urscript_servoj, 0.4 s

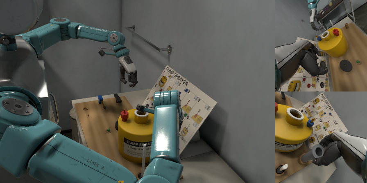R joints 66 40 -59 110 55 -73 26, 513 -121 192, 0 0 -100, 82 57 0, 51, tips 15 13 124, 24 80 125, 7 80 125. L joints 105 60 -100 103 113 -54 -34, 480 220 235, 0 0 -100, -36 93 0, 13, tips 17 -27 106, 18 -66 107, 6 -43 74. Torso joints 329. Base. Camera 143 -644 696, 36 81 -47, 92 -39 5
servoj([1.1498, 0.6947, -1.0306, 1.9120, 0.9616, -1.2747, 0.4572]) # right
rq_move(119) # right
set_thumb([0.015, 0.013, 0.124]) # right
set_index([0.024, 0.080, 0.125]) # right
set_middle([0.007, 0.080, 0.125]) # right
servoj([1.8249, 1.0535, -1.7508, 1.8019, 1.9661, -0.9389, -0.5849]) # left
rq_move(221) # left
set_thumb([0.017, -0.027, 0.106]) # left
set_index([0.018, -0.066, 0.107]) # left
set_middle([0.006, -0.043, 0.074]) # left
set_torso([0.329])
set_base([0.000, 0.000, 0.0000])

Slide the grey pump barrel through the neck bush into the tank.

servoj([1.2349, 0.6812, -0.9882, 1.9200, 1.0387, -1.3670, 0.4630]) # right
rq_move(158) # right
set_thumb([0.016, 0.027, 0.122]) # right
set_index([0.023, 0.073, 0.125]) # right
set_middle([0.007, 0.073, 0.124]) # right
rq_move(222) # left
set_index([0.018, -0.067, 0.107]) # left
set_base([0.000, 0.000, 0.0001])
